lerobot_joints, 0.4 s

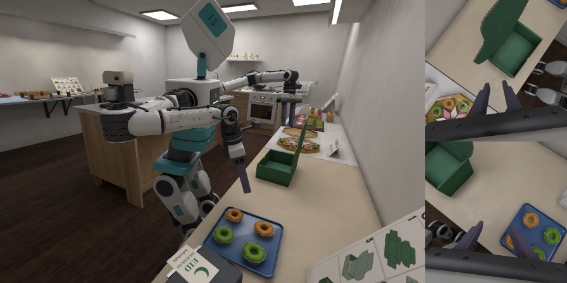R joints 103 97 -101 137 84 -75 26, 350 -344 921, 30 11 -95, 26 -97 -3, 73. L joints 111 37 -99 86 112 -83 -13, 524 149 1030, 7 -21 -97, -87 -49 4, 35. Torso joints 338. Base. Camera 374 -955 1290, -22 91 -34, 97 25 4
{"right_j1.pos": 102.6, "right_j2.pos": 97.4, "right_j3.pos": -100.9, "right_j4.pos": 137.4, "right_j5.pos": 83.9, "right_j6.pos": -74.8, "right_j7.pos": 26.1, "right_grip.pos": 57, "left_j1.pos": 111.2, "left_j2.pos": 37.2, "left_j3.pos": -99.5, "left_j4.pos": 86.0, "left_j5.pos": 111.7, "left_j6.pos": -82.9, "left_j7.pos": -12.5, "left_grip.pos": 27, "t1.pos": 337.9, "forward.pos": 0.0, "left.pos": 0.0, "turn_left.pos": 0.0}

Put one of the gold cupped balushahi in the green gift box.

{"right_j1.pos": 101.9, "right_j2.pos": 112.7, "right_j3.pos": -104.9, "right_j4.pos": 129.5, "right_j5.pos": 86.4, "right_j6.pos": -70.9, "right_j7.pos": -6.8, "right_grip.pos": 57, "left_j1.pos": 111.5, "left_j2.pos": 37.1, "left_j3.pos": -100.0, "left_j4.pos": 85.2, "left_j5.pos": 112.0, "left_j6.pos": -83.5, "left_j7.pos": -14.6, "left_grip.pos": 27, "t1.pos": 338.5, "forward.pos": -0.1, "left.pos": 0.0, "turn_left.pos": 0.0}
